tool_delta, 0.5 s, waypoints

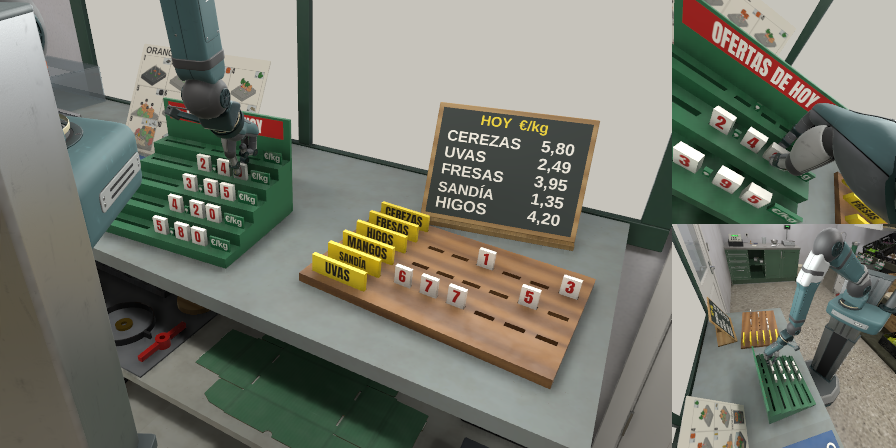R -188 437 1004, -8 98 17, 47 -11 88, 0, tips 15 36 125, 16 57 126, 6 44 66. Base. Camera 567, 1 49 87, 100 -2 0

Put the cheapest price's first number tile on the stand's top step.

R500500500500500500507t500495500i500506500m500498504 B500500500
